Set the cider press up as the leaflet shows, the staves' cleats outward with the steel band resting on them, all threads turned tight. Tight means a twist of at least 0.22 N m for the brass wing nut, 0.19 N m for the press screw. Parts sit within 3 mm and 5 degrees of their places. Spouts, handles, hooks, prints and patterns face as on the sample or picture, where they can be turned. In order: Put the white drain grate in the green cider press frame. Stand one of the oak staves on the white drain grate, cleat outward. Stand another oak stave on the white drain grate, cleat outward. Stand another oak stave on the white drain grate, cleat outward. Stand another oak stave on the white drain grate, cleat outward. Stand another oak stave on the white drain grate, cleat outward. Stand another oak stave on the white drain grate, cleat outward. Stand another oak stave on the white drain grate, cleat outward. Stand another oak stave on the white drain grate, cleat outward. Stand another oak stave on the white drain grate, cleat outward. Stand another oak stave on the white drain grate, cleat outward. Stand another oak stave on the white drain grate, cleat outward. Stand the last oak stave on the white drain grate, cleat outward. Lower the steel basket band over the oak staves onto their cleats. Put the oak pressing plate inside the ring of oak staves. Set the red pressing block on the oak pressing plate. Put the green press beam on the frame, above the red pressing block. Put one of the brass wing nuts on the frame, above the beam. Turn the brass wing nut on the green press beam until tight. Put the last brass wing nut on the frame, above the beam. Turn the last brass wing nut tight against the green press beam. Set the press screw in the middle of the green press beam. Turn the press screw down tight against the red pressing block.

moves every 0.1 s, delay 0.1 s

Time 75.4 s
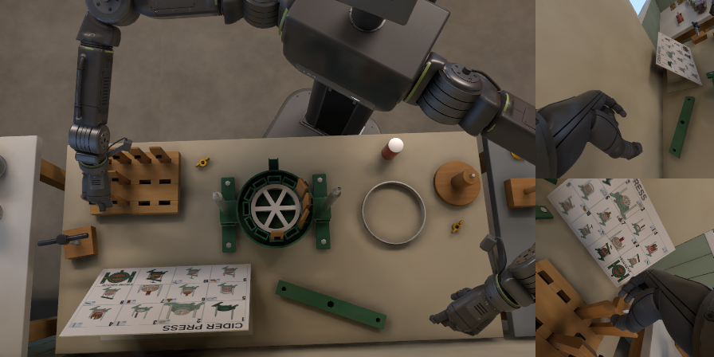C578 R396786298479598499510501400028t513519605i520560606m505559605r491533555l482533550e419711385 L583724233492599494576511564032t513491604i513430606m505464562r491466556l482468550e654711298

R500526501
R500524501e501507492
R500517501e501504495
R500509501e500502496
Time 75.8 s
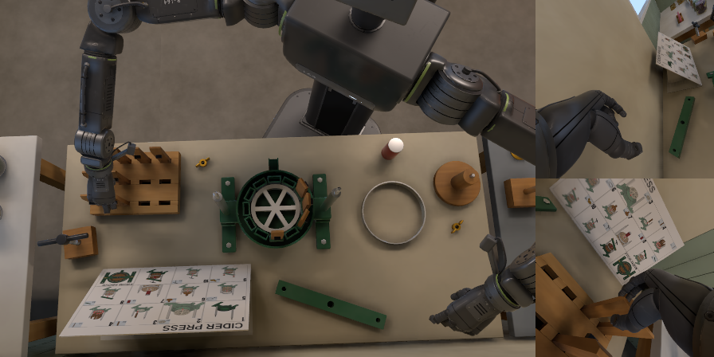C578 R395794298479598499510501400028t513519605i520560606m505559605r491533555l482533550e419714383 L583724233492599494576511564032t513491604i513430606m505464562r491466556l482468550e654711298

Re500501499
hold
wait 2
Rt499504501i498498501m499498501
Rt500510498i499495499m499495498
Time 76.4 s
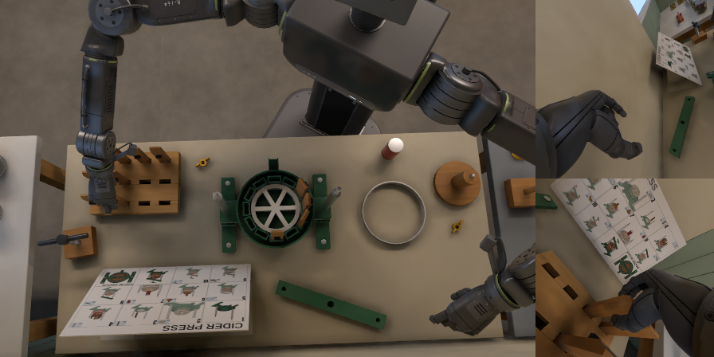C578 R395794298479598499510501400028t513519605i520560606m505559605r491533555l482533550e419714382 L583724233492599494576511564032t513491604i513430606m505464562r491466556l482468550e654711298

Rt501510498m499495498
Rt502510498i500495499m499495498
Rt502509498i500495499m499495498
Rt501508498i500495499
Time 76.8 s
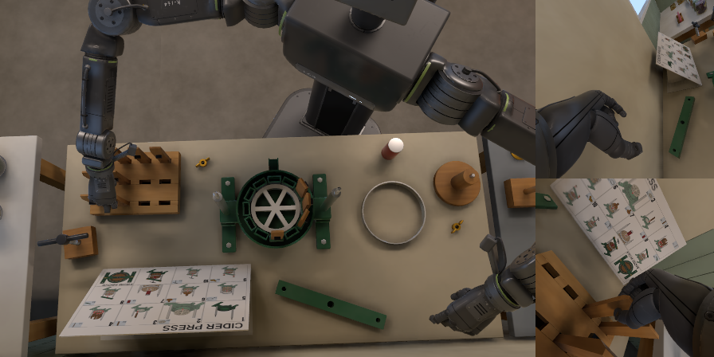C578 R395794298479598499510501400010t514531603i519554605m503553603r491533555l482533550e419714382 L583724233492599494576510564032t513491604i513430606m505464562r491466556l482468550e654711298

Rt501508498i499495499m500496498
Rt501509497m501496498
Rt500510496
Ri500495498
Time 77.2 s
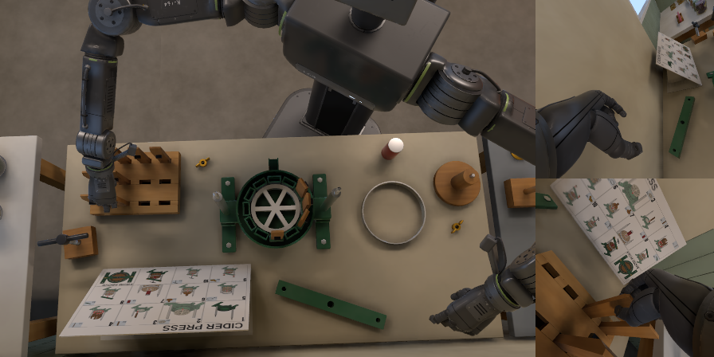C578 R395794298479598499510501400007t514533603i518553605m504552602r491533555l482533550e419714382 L583724233492599494576510564032t513491604i513430606m505464562r491466556l482468550e654711298

hold
Rm500496498
hold
hold
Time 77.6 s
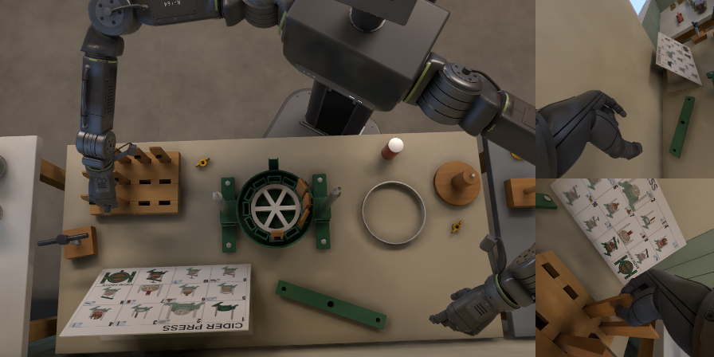C578 R395795298479598499510501400007t514533602i519553604m504552602r491533555l482533550e419714382 L583724233492599494576510564032t513491604i513430606m505464562r491466556l482468550e654711298

R500488501
R501476501
R502465500
R506460499499499500500
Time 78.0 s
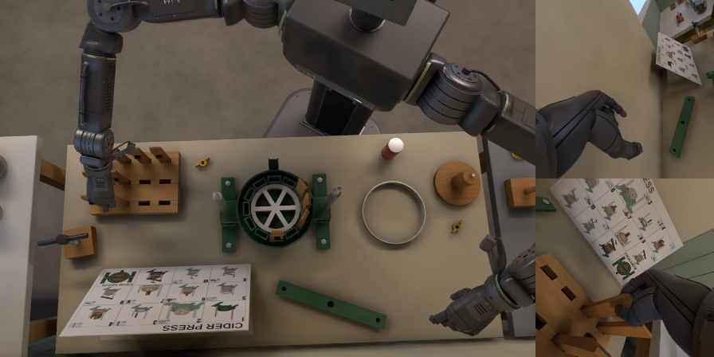C578 R395789298479598499510501400007t514533602i519553604m504552602r491533555l482533550e419711385 L583724233492599494576510564032t513491604i513430606m505464562r491466556l482468550e654711298

R518457495499498500500e500480511 Le500501500
R533455491500496500500
R549454487500494500500
R561453484500492500500
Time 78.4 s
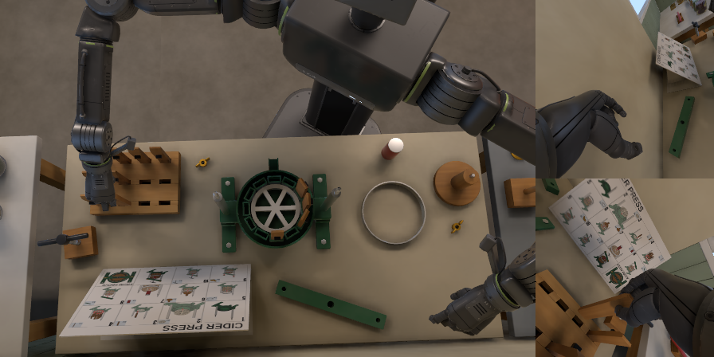C578 R404774295479598497513500401007t514533602i519553604m504552602r491533555l482533550e419705388 L583724233492599494576510564032t513491604i513430606m505464562r491466556l482468550e654711297

R568454482500491500500
R572455480500491500500e502478486
R574457480501490500500
R576459480501490500500
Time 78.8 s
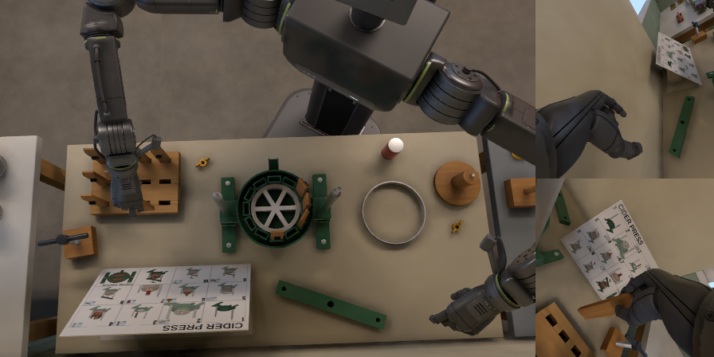C578 R426759289478598495523500403007t514533602i519553604m504552602r491533555l482533550e419699385 L583724233492599494576510564032t513491604i513430606m505464562r491466556l482468550e654711297

R577461480500490499500
R577462481500490499500
R578463482500490499500e510474463
R579465483500490500500e515471457
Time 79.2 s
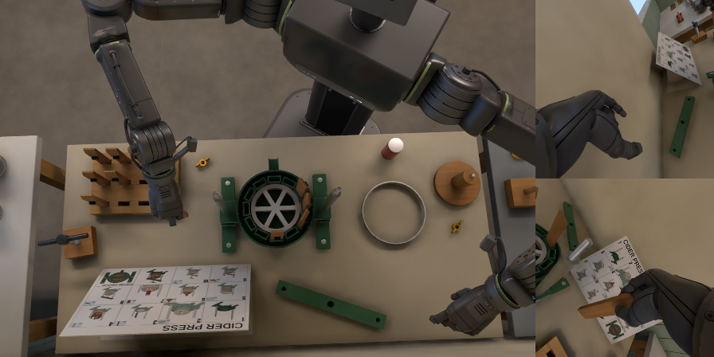C578 R451746283479598493534501406007t514533602i519553604m504552602r491533555l482533550e422692375 L583724233492599493576510564032t513491604i513430606m505464562r491466556l482468550e654711297

R580468485500491500500e518470456
R581470487500490500500e522472454
R583474490500490499500e526474453
R584479492500490499500e530476452
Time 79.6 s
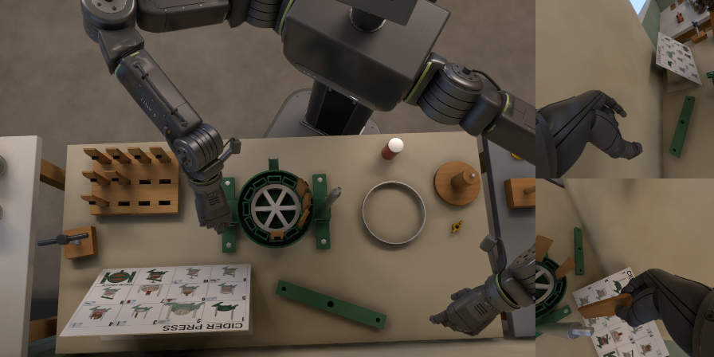C578 R477736278480598491544501410007t514533602i519553604m504552602r491533555l482533550e428682360 L583725233492599494576510564032t513491604i513430606m505464562r491466556l482468550e654711297

R584488494500490499500e534479452
R582498496500490500500
R571513498500491500500
R556527499499492499500
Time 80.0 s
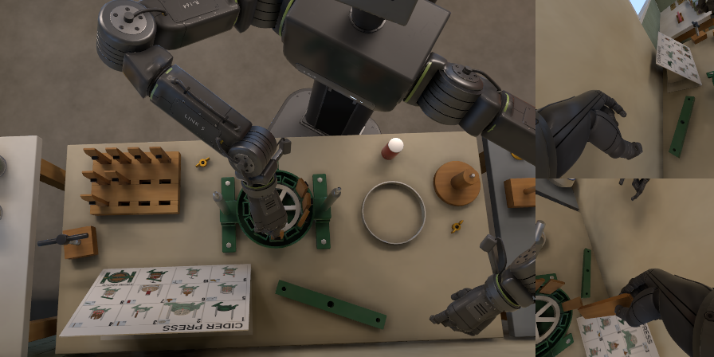C578 R504734276480597490553502415007t514533602i519553604m504552602r491533555l482533550e440677344 L583725232492599494576510564032t513491604i513430606m505464562r491466556l482468550e654711297

R536546500499493499500
R520561501499494499500e508532474
R508573503e503540478
R495585501t500508497i500498501
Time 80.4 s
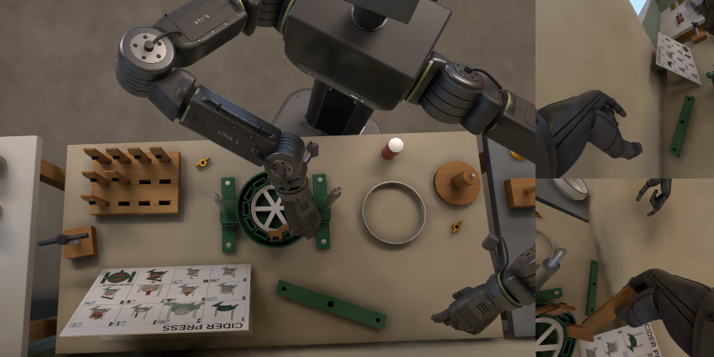C578 R518743277483598486559498420008t514532602i519552601m504552602r492533555l482533550e445681335 L585724234491599493576511564032t513491604i513430606m505464562r491466556l482468550e655711298

R492501494500500499500 L493502496
hold
hold
hold
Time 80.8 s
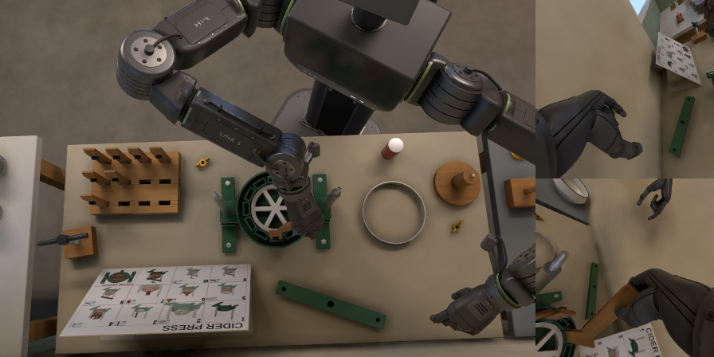C578 R516742276485598485560497420008t514532603i519552602m504552603r492533555l482533550e445681336 L582724233492599494576510564032t513491604i513430606m505464562r491466556l482468550e654711297

hold
R497505500
R496504501
R496502501
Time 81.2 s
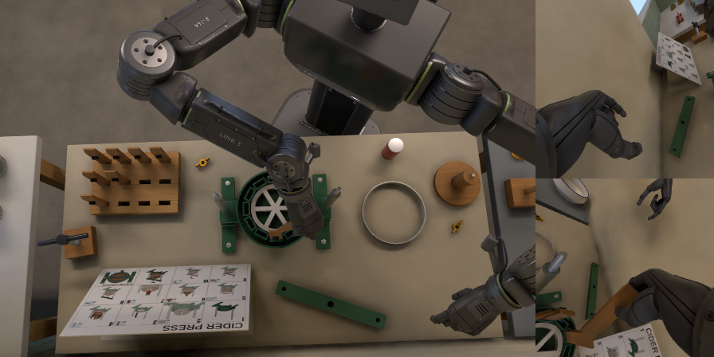C578 R517742276485598485560497420008t514532603i519553603m504552603r492533555l482533550e445681336 L583724233492599494576511564032t513491604i513430606m505464562r491466556l482468550e654711297

hold
R497501501t500507497i500498500
R498501501
R498496501
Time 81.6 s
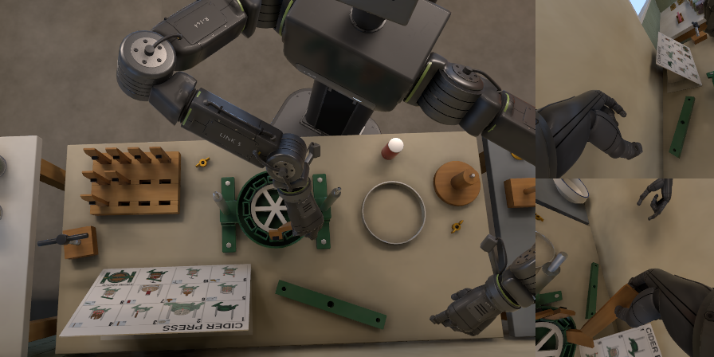C578 R517741276484598486559498420008t514532602i520553603m504552603r492533555l482533550e445681336 L583724232492599494576511564032t513491604i513430606m505464562r491466556l482468550e654711297

R498490501
R498484501
R499482501
R499487501
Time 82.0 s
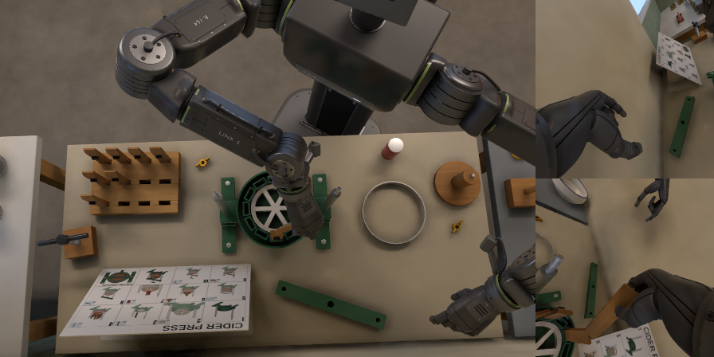C578 R516737276484598486559498420008t514532602i520553604m504552602r492533555l482533550e445679337 L583724232492599494576511564032t513491604i513430606m505464562r491466556l482468550e654711297

R499493501
hold
hold
R500500502
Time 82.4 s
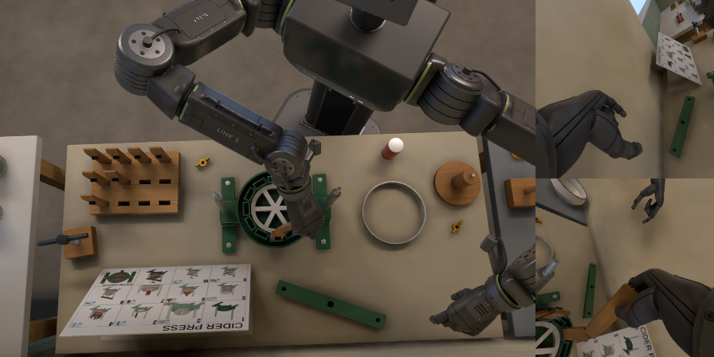C578 R516735275484598486559498419008t514532602i520553604m504552602r492533555l482533550e445678337 L583724232492599494576511564032t513491604i513430606m505464562r491466556l482468550e654711297

hold
hold
hold
hold
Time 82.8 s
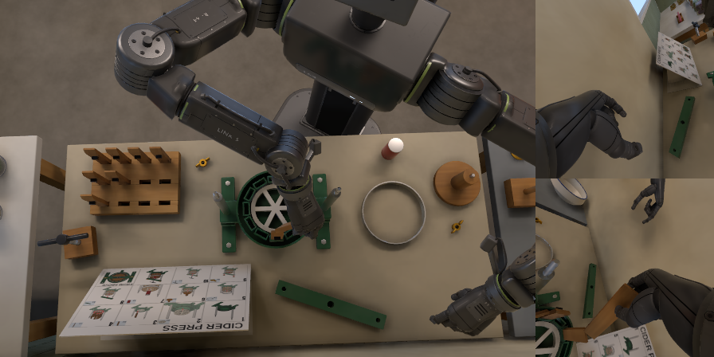C578 R516735276484598486559498419008t514532602i520553604m504552602r492533555l482533550e445678337 L583724232492599494576511564032t513491604i513430606m505464562r491466556l482468550e654711297

R498500501500500496500
R496499501500499492500
R494499501501499488500e485510511
R493499502501499487500
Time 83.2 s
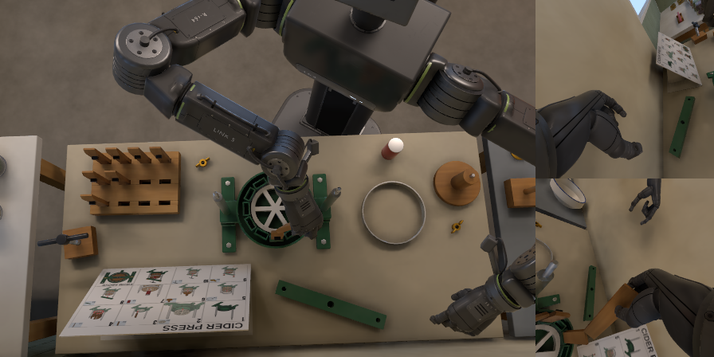C578 R516735275491599486560494420008t514532602i520553604m504552602r492533555l482533550e442680339 L583724232492599494576511564032t513491604i513430606m505464562r491466556l482468550e654711297

R493500502501499486500
R493499502501499486500
R493500501501500486500
R493499501501500487500
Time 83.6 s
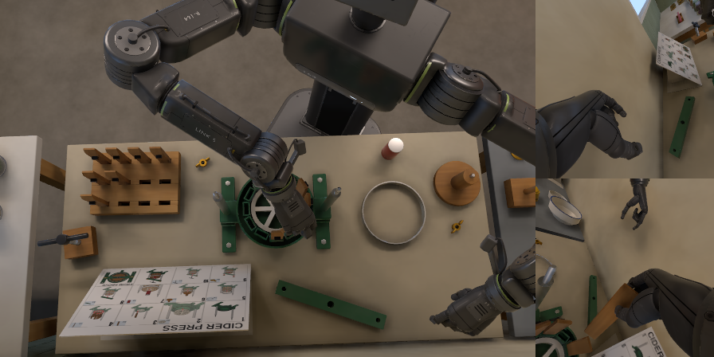C578 R514735276506599488559486420008t514532602i520553604m504552602r492533555l482533550e437685343 L583724232492599494576511564032t513491604i513430606m505464562r491466556l482468550e654711297

R493500501501500487500
R494500502501500487500
R495506502501500489500
R497513502
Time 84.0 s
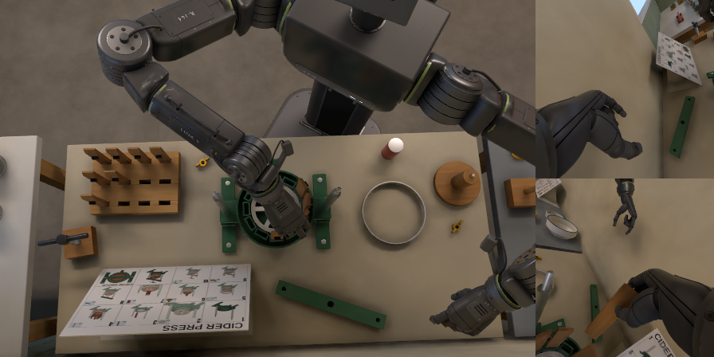C578 R513735276520597489556479420008t514532602i520553604m504552602r492533555l482533550e433690346 L583724232492599494576511564032t513491604i513430606m505464562r491466556l482468550e654711297

R498519501500500496500
R499522501500500498500
R500523501e499510498
R500525502e500510497
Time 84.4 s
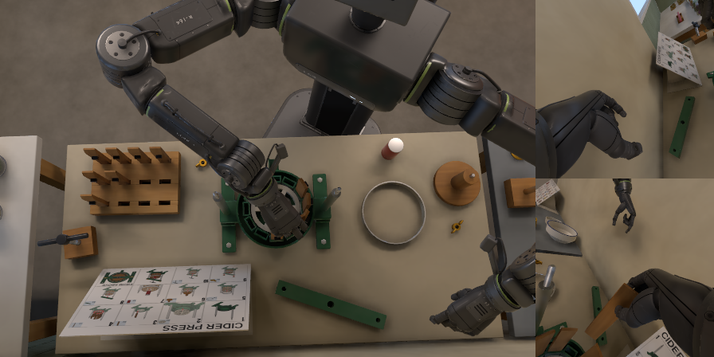C578 R512741275524597490556478420008t514532602i520553604m504552602r492533555l482533550e432695346 L583724232492599494576511564032t513491604i513430606m505464562r491466556l482468550e654711297

R500530502e500514496
R500535502e500517496
R500539502e501521495
R500540501e501525495
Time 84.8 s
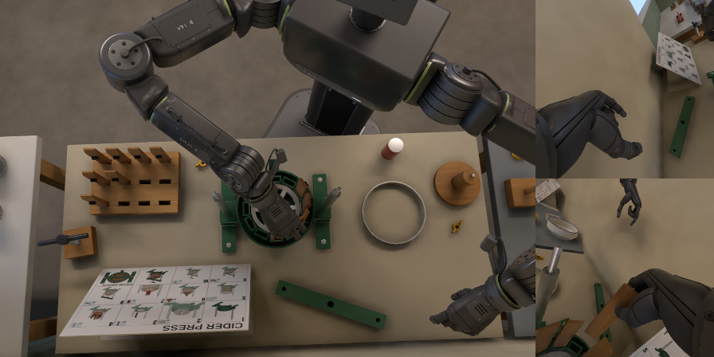C578 R512751276524597490556478420008t514532602i520553604m504552602r492533555l482533550e432700345 L583725233492599494576510564032t513491604i513430606m505464562r491466556l482468550e654711297

R500541501
R500541502
R500539502
R500534502
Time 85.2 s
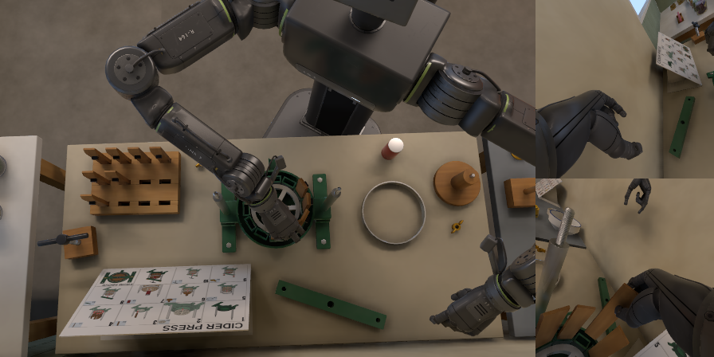C578 R512764276524597490556478420008t514532602i520553604m504552602r492533555l482533550e432709344 L583724232492599494576511564032t513491604i513430606m505464562r491466556l482468550e654711297

R500523501
R500513501
hold
hold
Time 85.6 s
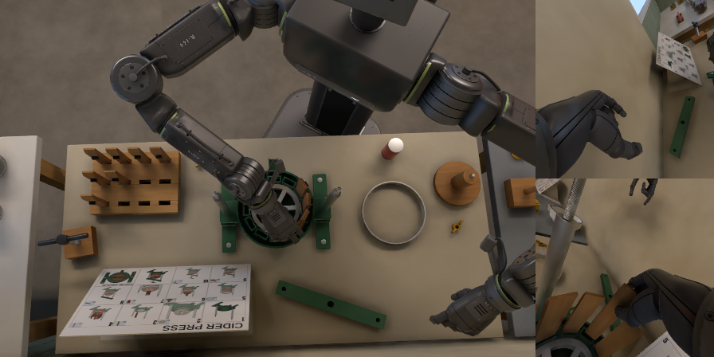C578 R512770276524597490556478420008t514532602i520553604m504552602r492533555l482533550e432714344 L583724232492599494576511564032t513491604i513430606m505464562r491466556l482468550e654711297

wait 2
R500501502
R501501502501500499500
R501503502
R500504502
R500506502
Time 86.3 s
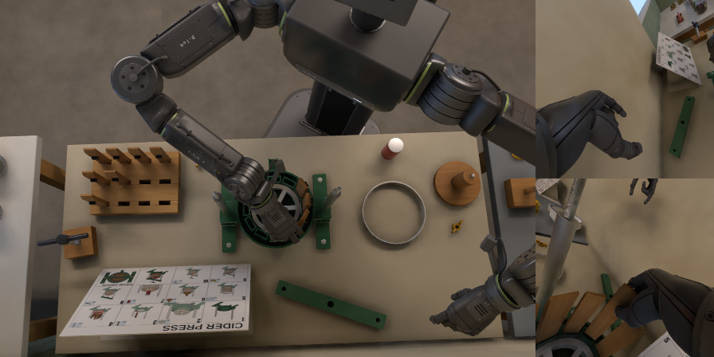C578 R512771276524596490555478420008t514532602i520553604m504552602r492533555l482533550e432714344 L583724232492599494576511564032t513491604i513430606m505464562r491466556l482468550e654711297

R500507502
R500508502
R500508501
R500508501
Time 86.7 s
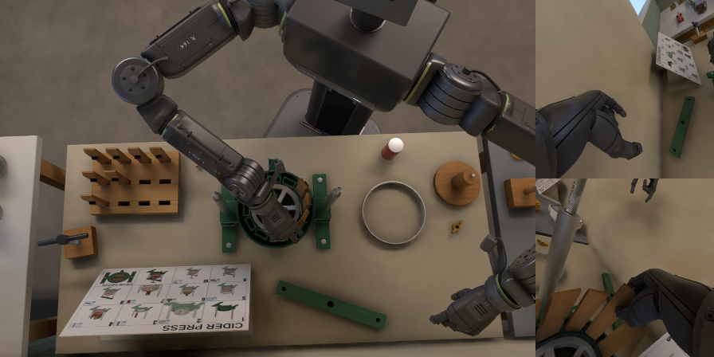C578 R512773276525596490555478420008t514532602i520553604m504552602r492533555l482533550e433716344 L583724232492599494576511564032t513491604i513430606m505464562r491466556l482468550e654711297

R500508501
R500508501
hold
hold
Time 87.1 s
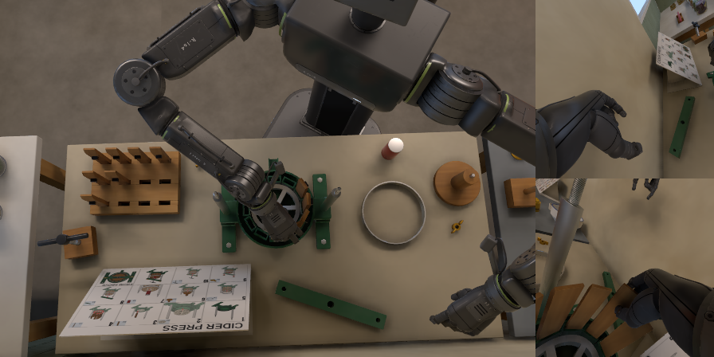C578 R512775276525596491555478420008t514532602i520553604m504552602r492533555l482533550e433718344 L583724232492599494576511564032t513491604i513430606m505464562r491466556l482468550e654711297

hold
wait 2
R500501502499499503500
R501502502498499505500
R501502502497499507500
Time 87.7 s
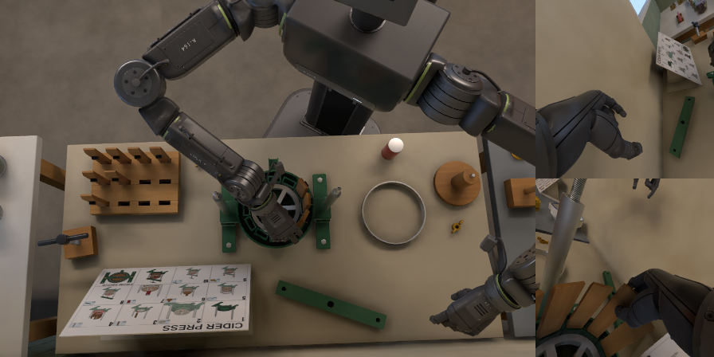C578 R512776276523597490556478420008t514532602i520553604m504552602r492533555l482533550e433718344 L583724232492599494576511564032t513491604i513430606m505464562r491466556l482468550e654711297

R501502502497500508500
R501502502497500509500
R501502501497500508500
R501503501497500508500
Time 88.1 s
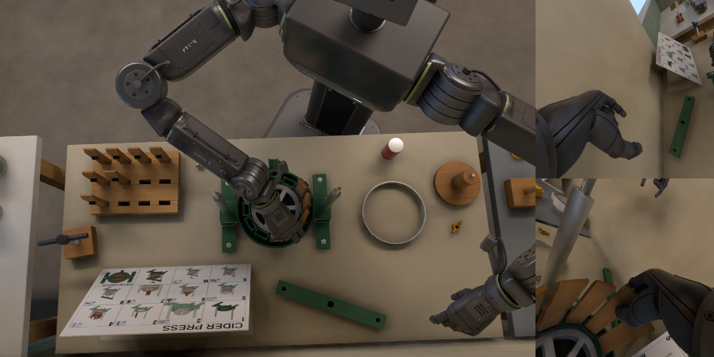C578 R513776276515598487558481421008t514532602i520553604m504552602r492533555l482533550e434719343 L583724232492599494576511564032t513491604i513430606m505464562r491466556l482468550e654711297

R501503501497500508500
R501504502497500508500
R501505501497500507500
R501506501498500506500
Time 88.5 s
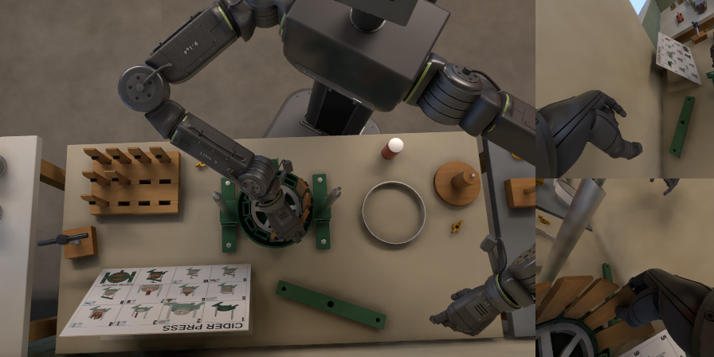C578 R513777276506598484560483422008t514532602i520553604m504552602r492533555l482533550e435720341 L583724232492599494576511564032t513491604i513430606m505464562r491466556l482468550e654711297

R500507501498500506500
R500509502498500506500
R500500501500500500500
R500499501501500499500
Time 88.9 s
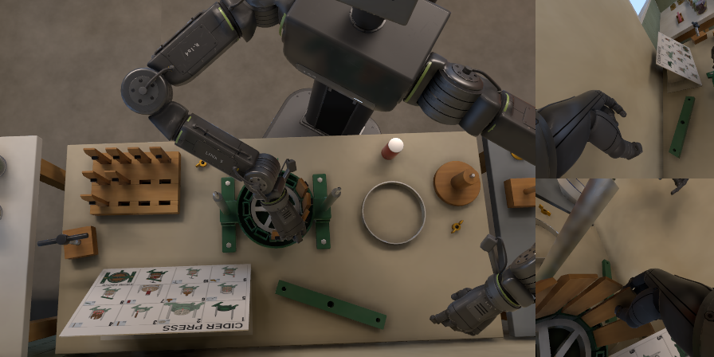C578 R513778276500598481561485422008t514532602i520553604m504552602r491534553l482533550e436720340 L583724233492599493576511564032t513491604i513430606m505464562r491466556l482468550e654711297

hold
hold
hold
hold
